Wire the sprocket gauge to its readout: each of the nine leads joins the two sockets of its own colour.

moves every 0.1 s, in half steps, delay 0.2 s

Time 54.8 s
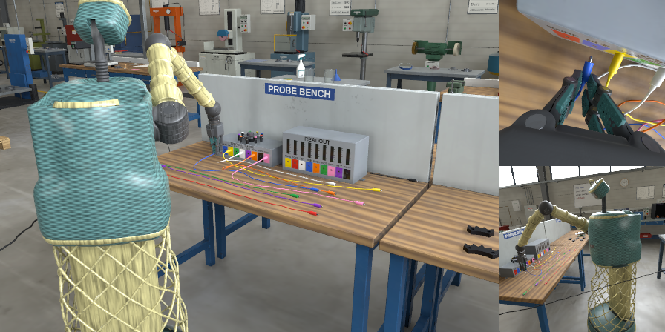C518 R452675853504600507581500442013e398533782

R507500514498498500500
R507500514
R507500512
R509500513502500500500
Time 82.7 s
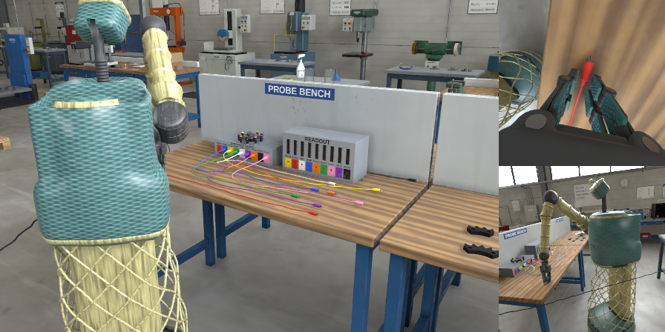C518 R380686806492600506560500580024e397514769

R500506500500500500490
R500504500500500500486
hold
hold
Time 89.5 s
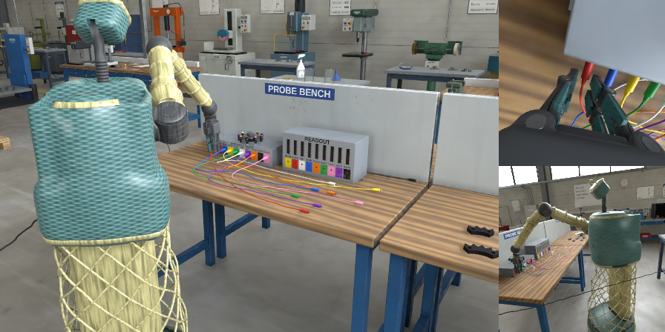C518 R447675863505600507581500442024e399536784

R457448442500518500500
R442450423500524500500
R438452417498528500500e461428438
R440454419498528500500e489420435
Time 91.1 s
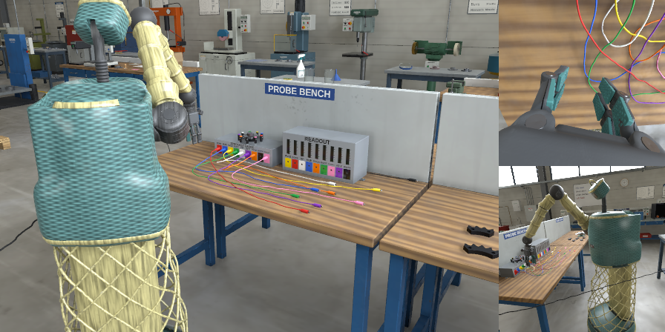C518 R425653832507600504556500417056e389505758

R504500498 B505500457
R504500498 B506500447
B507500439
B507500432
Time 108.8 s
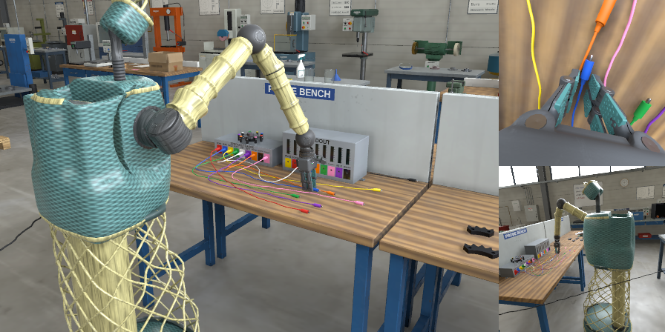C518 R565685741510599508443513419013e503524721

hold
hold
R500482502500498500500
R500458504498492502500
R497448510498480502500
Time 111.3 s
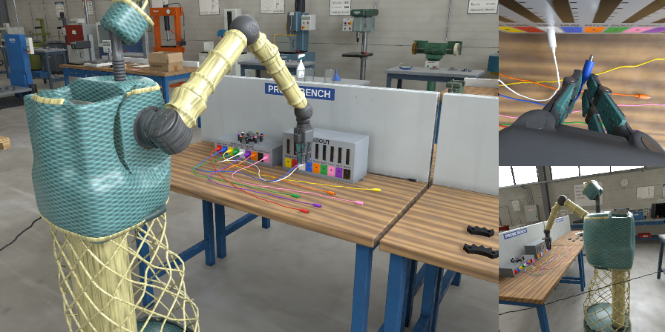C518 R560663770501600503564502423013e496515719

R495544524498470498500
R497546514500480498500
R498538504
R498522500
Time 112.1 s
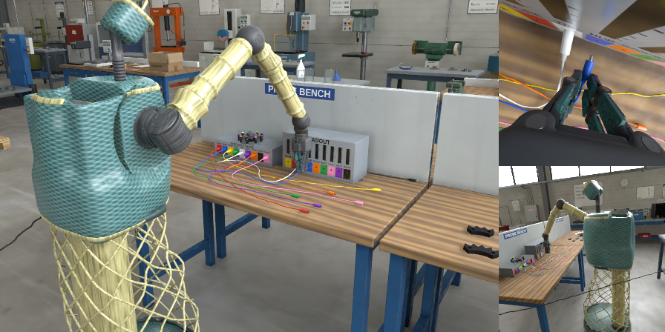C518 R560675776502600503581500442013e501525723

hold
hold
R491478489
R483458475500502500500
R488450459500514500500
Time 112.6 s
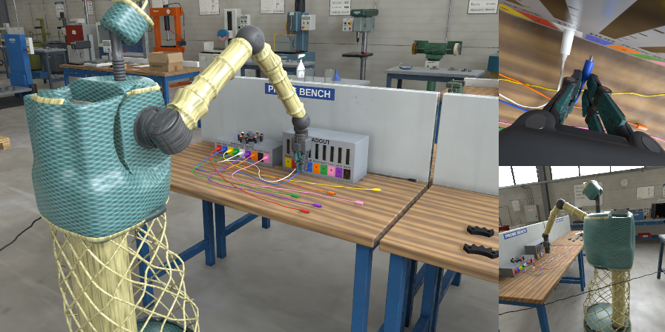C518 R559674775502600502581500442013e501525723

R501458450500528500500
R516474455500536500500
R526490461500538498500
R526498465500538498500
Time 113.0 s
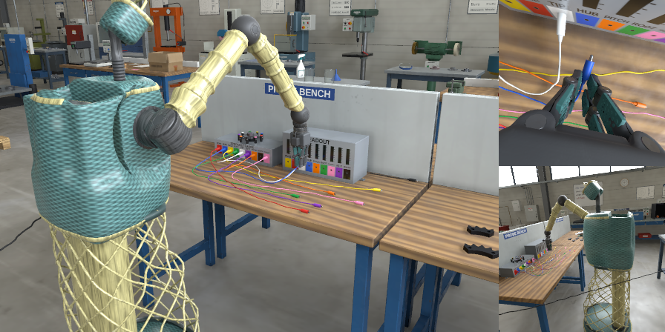C518 R558665766503600503572500431013e497516718

R526498467502540498500
R528498467502540496500
R528500467500538496500
R528502465500538498500
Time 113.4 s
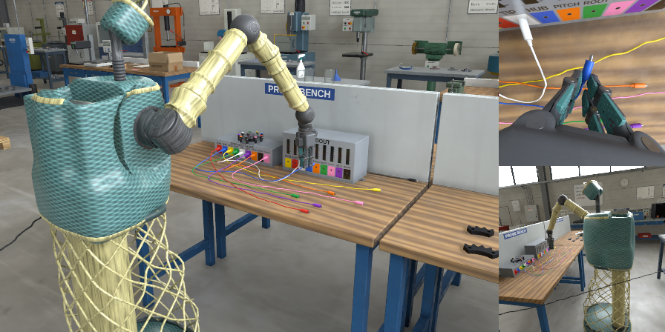C518 R563664760504600503553500415013e497514717

R528506467500540498500e495512516
R528520465500540496500e499522522
R526540469500536496500e509534522
R515568481500522498500
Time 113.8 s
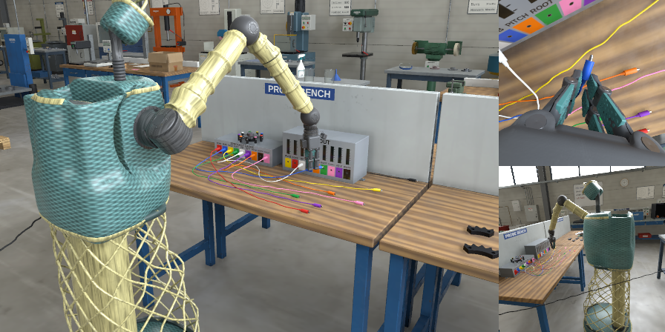C518 R571666752507600502522500402013e496516719

R506588492
R500576498
R498550500500500500515
R498520500
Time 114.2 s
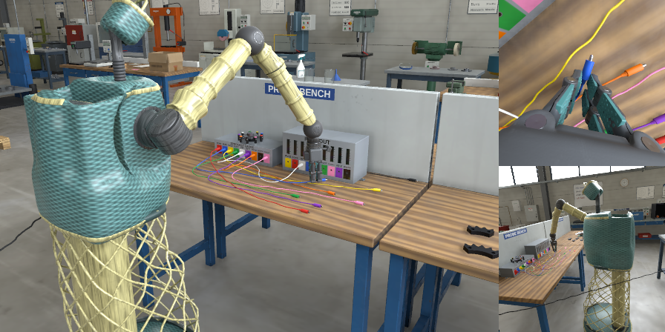C518 R574681749508600500509500400013e501525723

hold
hold
hold
R500486500
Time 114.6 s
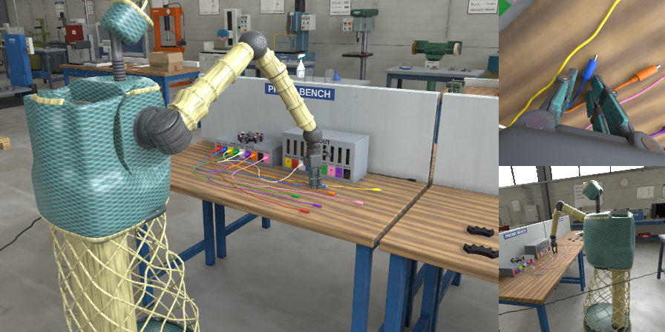C518 R573685749508600500508500400028e504530725

R500470500
R500456500500500498503
R500454500500500498528
R502460502500500500500
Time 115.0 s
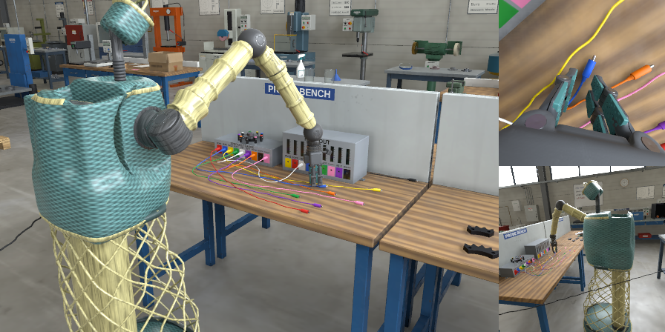C518 R574682749508600500509500400028e503528724

R504472500
R504486500
hold
hold
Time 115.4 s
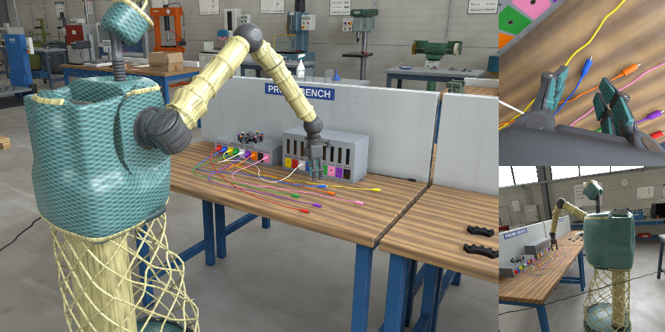C518 R574674748509600500509500400056e499523722

hold
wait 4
R500510500500506500468
R500522500500512500500
R500536502500516500500
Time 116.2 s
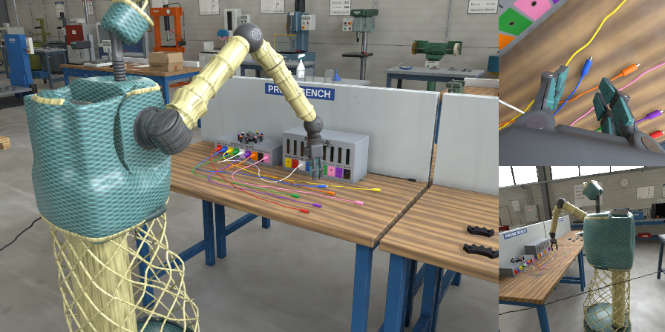C518 R574674749508600500509500400056e499522722

R500542502500518500500
R500540500500512500500
R500532500500506498500
R500522500
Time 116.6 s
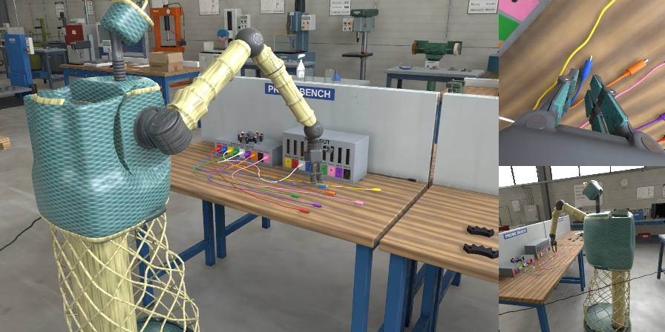C518 R574681749508600499497500400024e500528726

R498514500
hold
R498506500
R498506500500498500476
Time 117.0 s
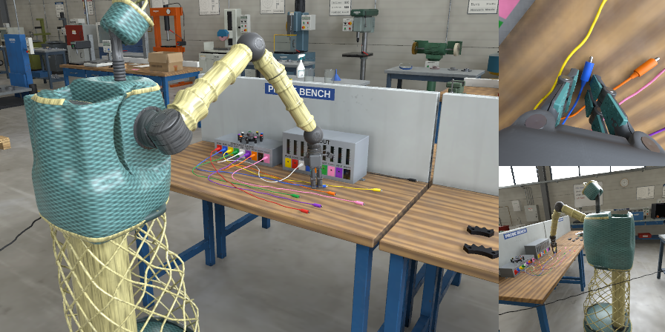C518 R575686749509600499495500400024e502531727

hold
hold
hold
hold
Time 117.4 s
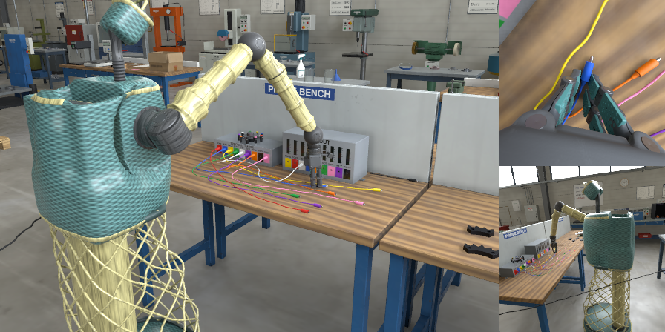C518 R574686749509600500495500400013e502531727

hold
R500480500
R498456502500494502500
R495438512500480500500
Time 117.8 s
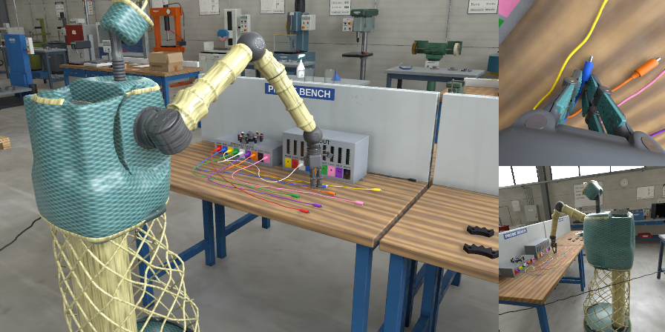C518 R574686749509600500495500400013e502531727

R489434517500468500500
R489436521500464500500
R489442523500462502500
R487450527500462502500
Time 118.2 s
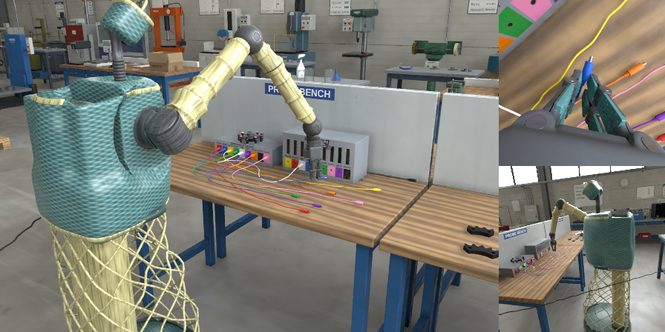C518 R573674751509600501509500400013e499523723

R484456531500462500500e487472487
R480468537500462500500
R476478547500462500500
R475492551500462500500
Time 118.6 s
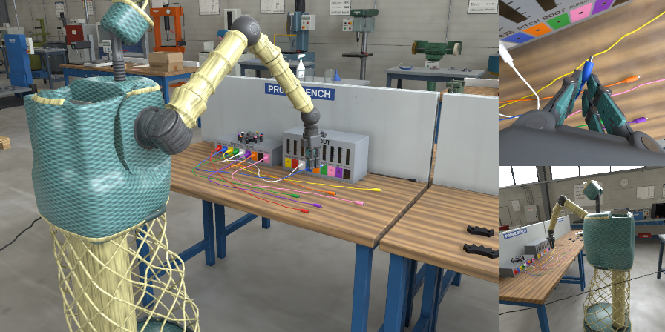C518 R571665756508600503533500406013e496515718

R475500553500462502500
R475512553500462502500
R475522549500462500500
R478540541502464500500
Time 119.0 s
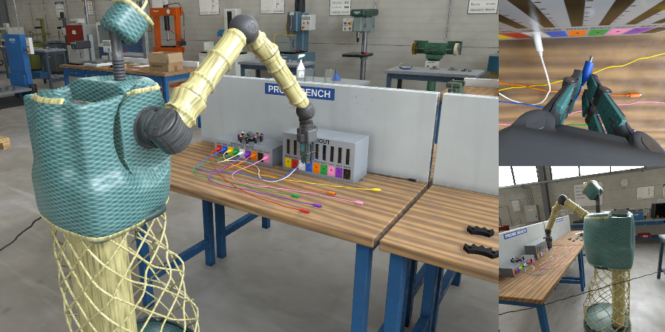C518 R565661767507600505561500421013e496514718

R484554533502470500500
R491556518500482500500
R496542506
R498520500
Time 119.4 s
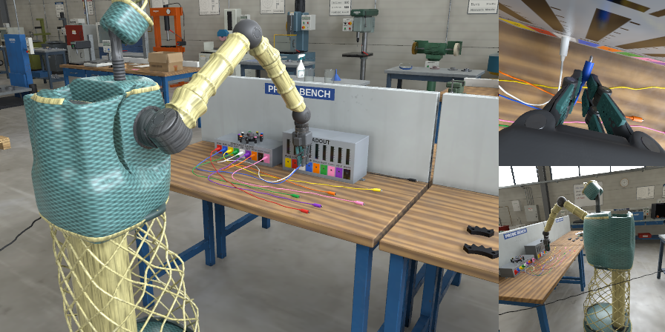C518 R561669776505600506579500439013e500520720

R498504498502500500500
hold
R500500500
hold
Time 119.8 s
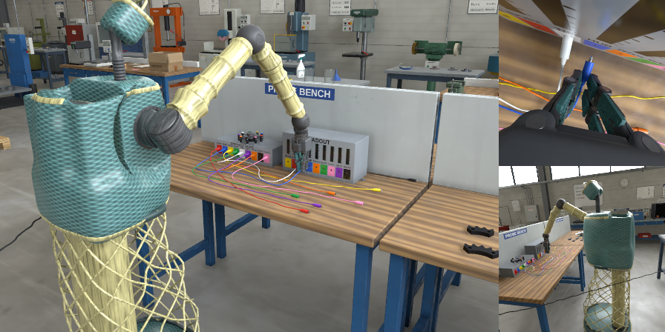C518 R560675777505600507581500442013e502524722

hold
hold
hold
hold
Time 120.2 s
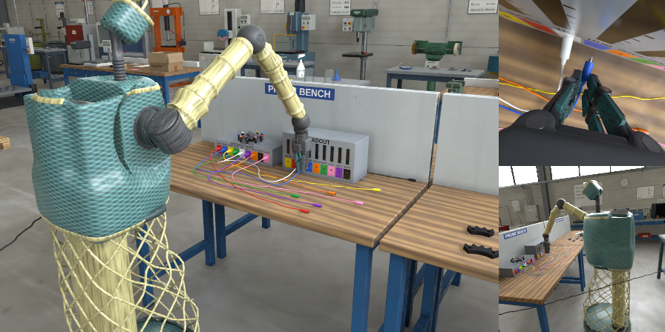C518 R560675777504600507581500442013e502524722

R506500508
R511500515498500498500
R511500515
R509500515
R509498515502500498500
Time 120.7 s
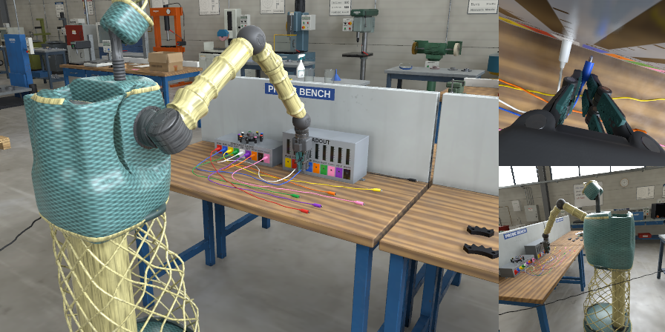C518 R561675778505600507581500442013e502525723

R509498515504500498500
R511498517
R513498519504500498500
hold
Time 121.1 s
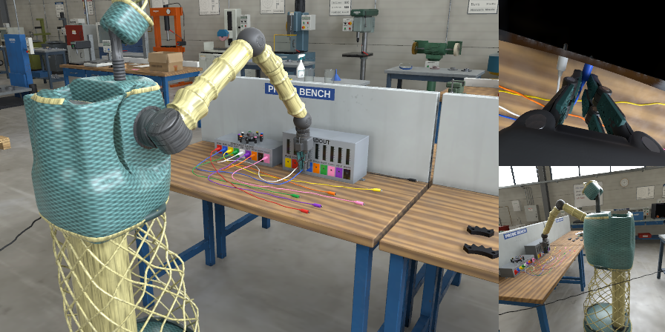C518 R563675780505600506581499442013e502527724

hold
R506498506502500496500
R504498504500500498500
R502498504
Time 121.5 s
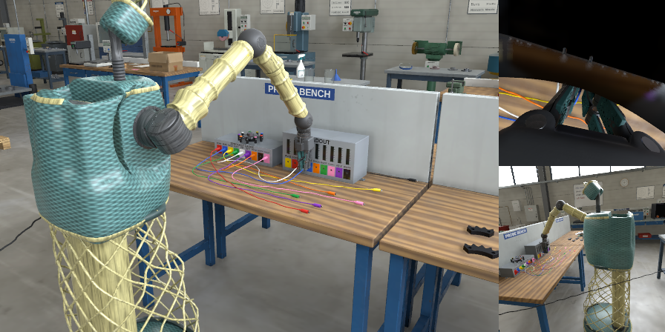C518 R564675782505600507581500442013e503528724

R502498504
hold
hold
R500498502
R498498498
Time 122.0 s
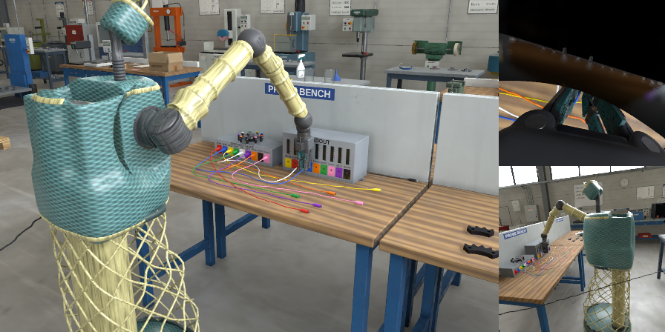C518 R564675782505600506581499442013e502528724

hold
hold
R498498498500500500511
hold
hold
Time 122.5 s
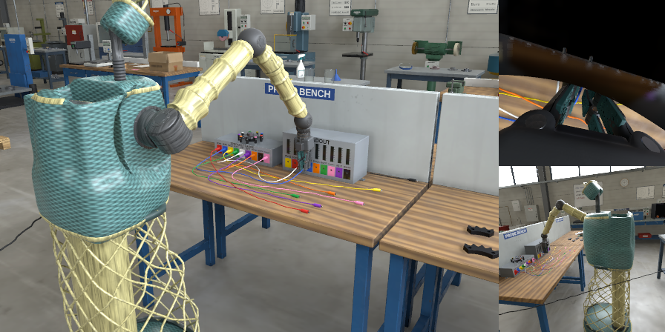C518 R564675782506600507581499442013e503527724

hold
R498496500
R494478492500502500500
R493460484500508500500
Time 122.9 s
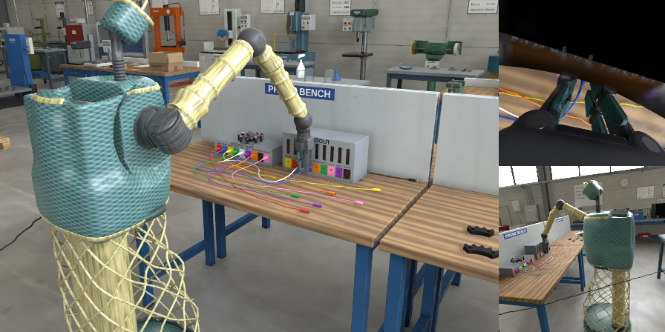C518 R564675781505600507581499442024e503527724

R499454472500520500500
R506462462500530500500
R512470461500536500500
R512476461500538500500
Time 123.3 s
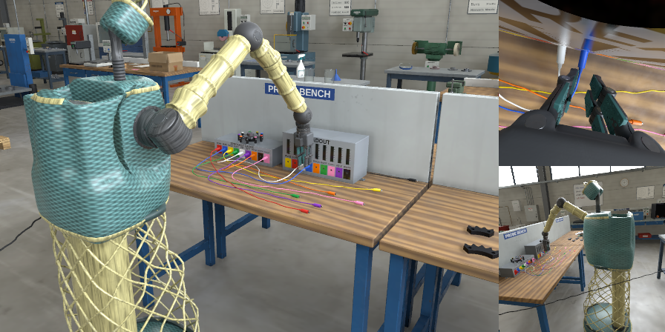C518 R564667777506600506575500434024e500521722

R514480459500538500500
R514484457498538500532
R516488457498538500500
R516490457500538500500
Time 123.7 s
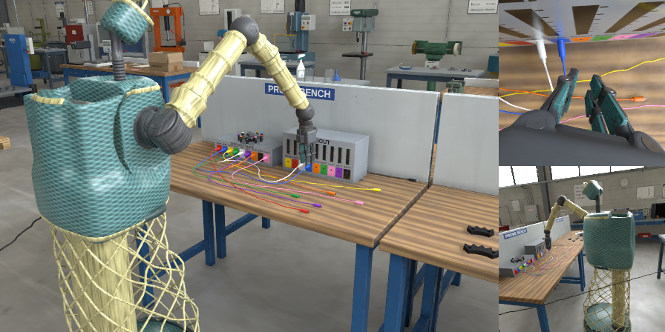C518 R566662768508600505554500416024e496516720

R516494457500538500500
R518494455500538500500e485500509
R518498455498538500500e487504511
R518500455498538500500e494504508
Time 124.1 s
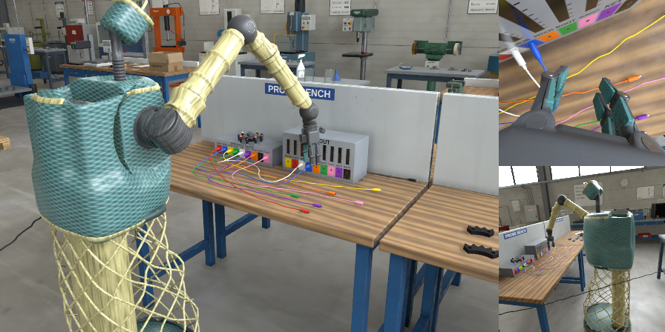C518 R570660758508600503528500404056e494515720

R518500455500538500500
R518500455500538498500
R518502455500538498500
R516504457498538500500
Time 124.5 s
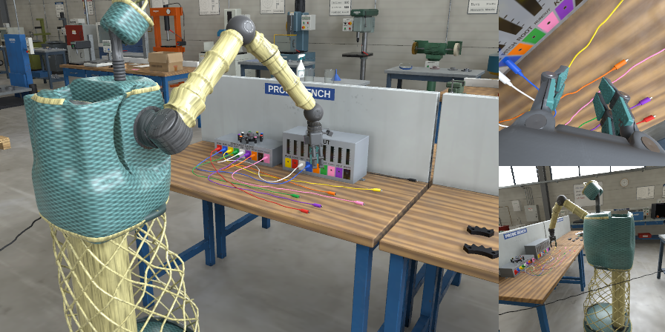C518 R575660749509600500499500400056e492515721

R516506457498538500500
R518508455500538500500
R516514457500538500500
R514520459500536500500
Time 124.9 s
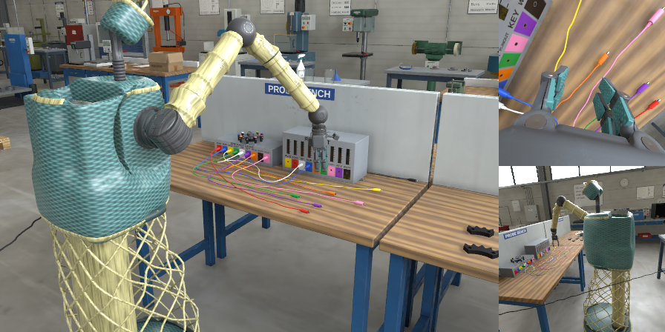C518 R579662739509600497471500404056e492517723

R514532465498534498500
R512540469500530498500
R507544480500518500500
R502536492500508500500
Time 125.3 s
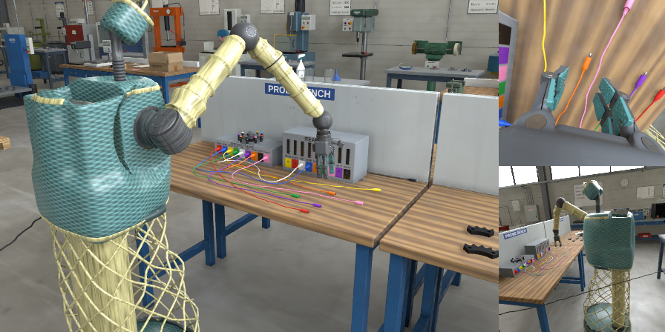C518 R582667731508600495447500415056e495521725

R500522498
hold
R498498500
R498498500
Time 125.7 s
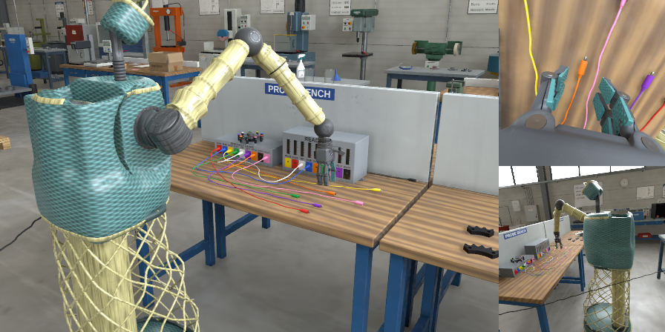C518 R583674729507600495442500419056e499527726

hold
hold
hold
hold
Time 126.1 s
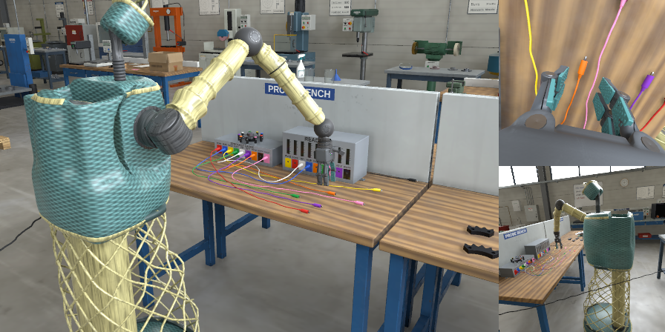C518 R583674729507600495442500419056e499526726

R500520504500500500468
R502544508500502500500
R502554508
R500548506
R498532502
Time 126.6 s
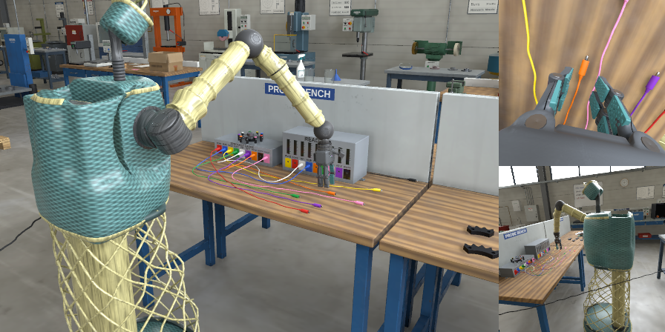C518 R583678730507600495441500419030e501530727

R498518500
R498508500
hold
hold
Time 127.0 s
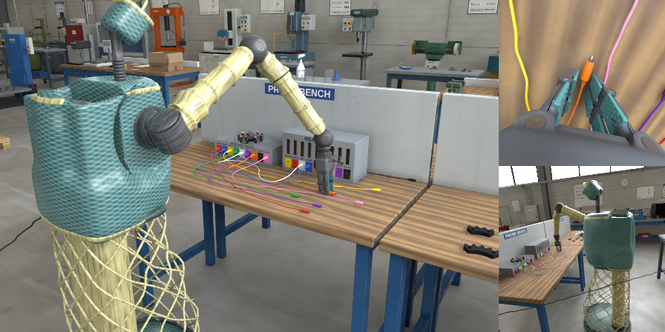C518 R583685731507600495441500419024e504535728

R500504500500500500490
R500504500500500500490
R500504500498500500490
R500504500498500500486
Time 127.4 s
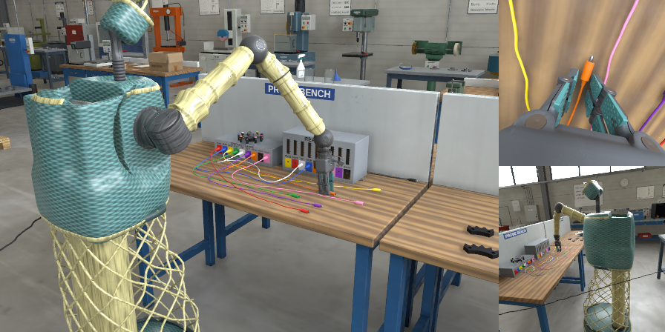C518 R583686731507600495441501419024e504534727

Re496506508
hold
hold
hold
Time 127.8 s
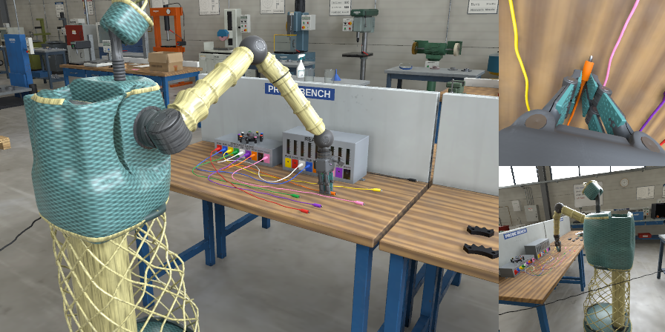C518 R583686731507600495441500419013e504535728

R498480500500498500500
R498456504500494500500
R495444512500480500500
R491446518500468500500
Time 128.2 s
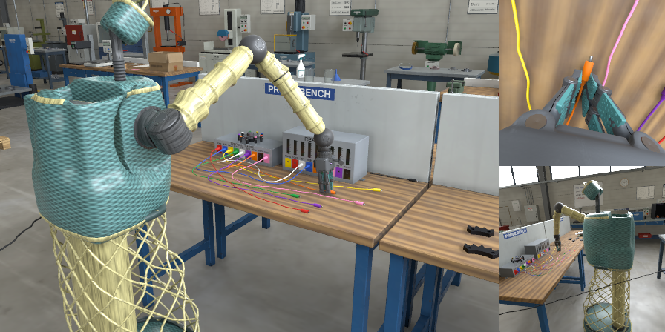C518 R583683731507600495442500419013e503534728

R491452522500464500500
R493458522500462502500
R493460524500462502500
R491462526500462500500
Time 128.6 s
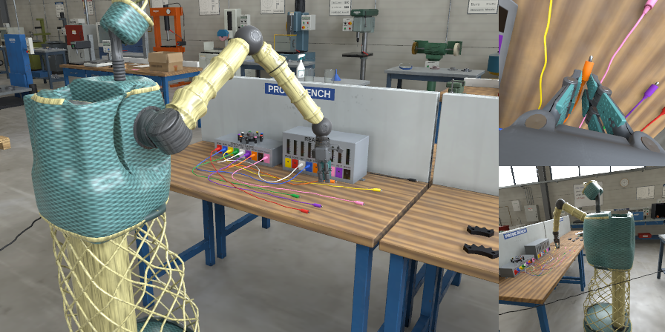C518 R581672735509600497462500408013e500525724

R491464528500462500500
R488470529500462502500
R488476531500462502500
R486482533500460500500
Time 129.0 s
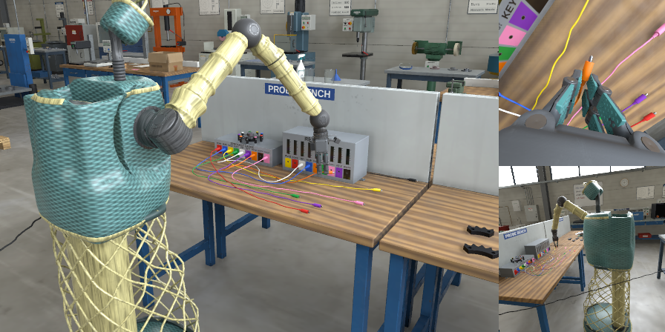C518 R579664740509600499490500401013e498518720

R486486537500460500500e496488492
R486488541502462500500e498494494
R486494543500462500500e502496494
R484498543500462500500e506498492
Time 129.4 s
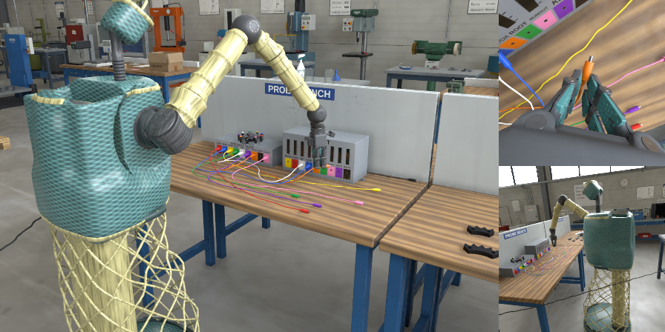C518 R577661746508600501516500401013e498515717

R484502543500462500500e508502494
R482504543502462502500e510504495
R484506543502462502500e512506497
R484510541500462500500e516508497
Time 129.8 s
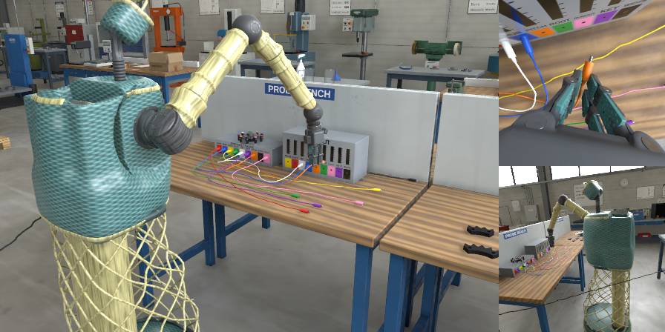C518 R573661757508600503546500411013e498514716

R486518539500462500500e518514497
R486522537500462500500e520518499
R486534533502464500500e524526501
R489544527502470500500e528532505
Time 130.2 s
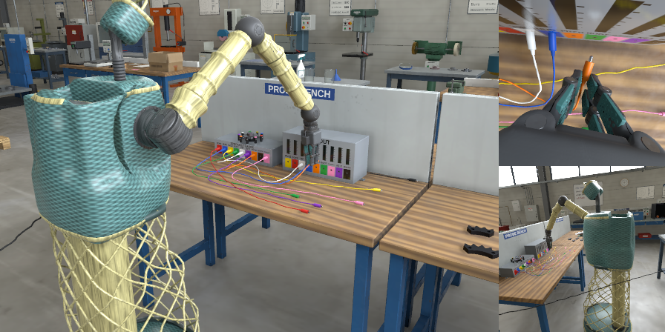C518 R570664766506600505569500428013e501517716

R493548516500482500500e526532507
R498538508e518526507
R498524500e510516505
Re502504502
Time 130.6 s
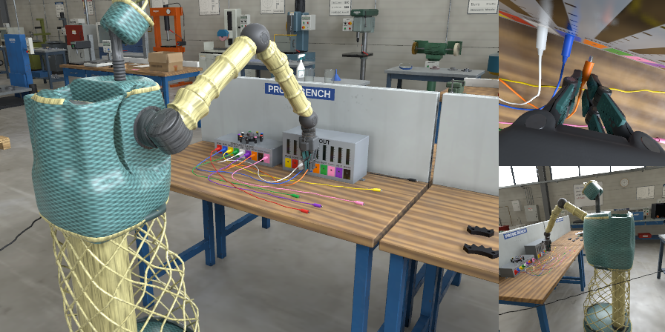C518 R568673771504600506581500442013e506523717

hold
hold
hold
hold
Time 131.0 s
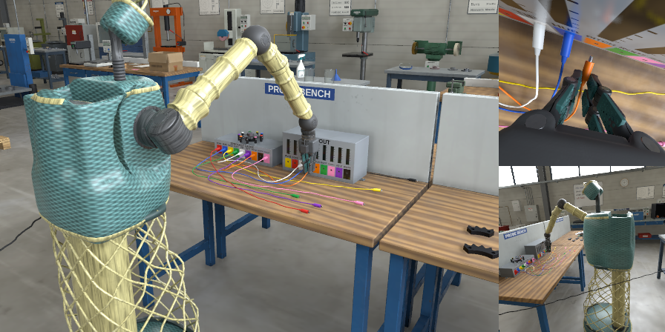C518 R568675770505600506581500442013e507525718

hold
R506498508500498500500
R513500517
R515502519
R509502515
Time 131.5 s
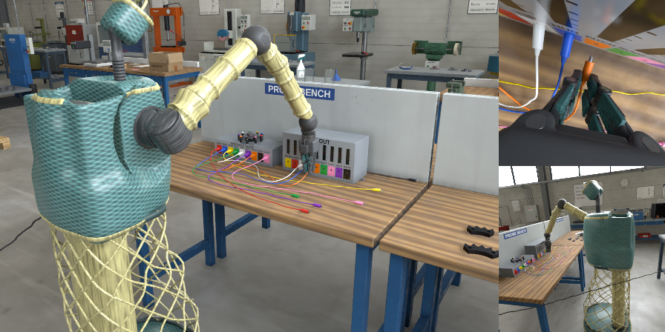C518 R568675771505600506581500442013e507525718

R505498510
R504496506
R504498504
hold
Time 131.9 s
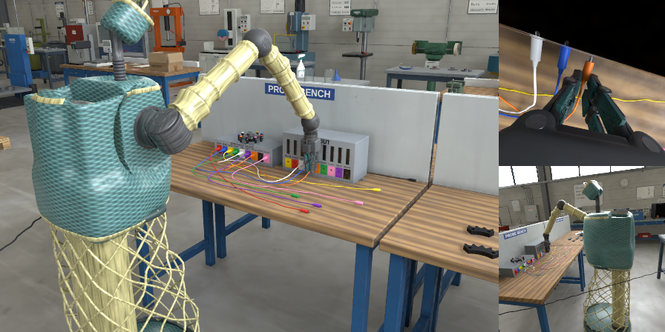C518 R571675774504600506582500442013e508527719

hold
hold
R504498506502500498500
R505498510
R509496515504500498500
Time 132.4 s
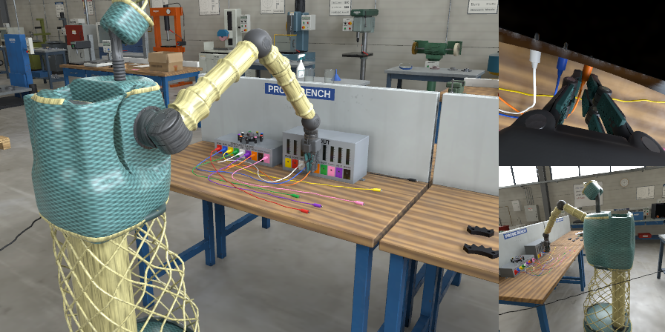C518 R571675775504600506582500442013e508528719

R511496517504500496500
R509496515
hold
R506498508502500498500
